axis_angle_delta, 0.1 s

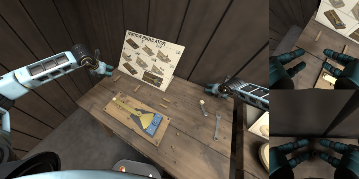R 648 -449 809, 52 -21 -83, -37 -93 0, 23, tips 19 -20 109, 19 19 109, -19 20 109, -19 -20 109. L 561 266 945, 49 -4 -87, 6 -100 8, 40, tips 19 28 112, 19 -28 112, -19 -28 112, -19 28 112. Base. Camera 129 12 1369, 62 11 -77, 17 -99 0

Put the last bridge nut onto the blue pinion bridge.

right position: 0.0 0.0 0.0; gripper: 1.3; thumb: 0.0 0.5 0.0; index: 0.0 -0.5 0.0; middle: 0.0 -0.5 0.0; ring: 0.0 0.5 0.0
left position: 0.0 0.0 0.0; gripper: 4.0; thumb: 0.0 0.1 0.0; index: 0.0 0.0 0.0; middle: 0.0 -0.1 0.0; ring: 0.0 0.0 0.0
base: 0.0 0.0 0.0
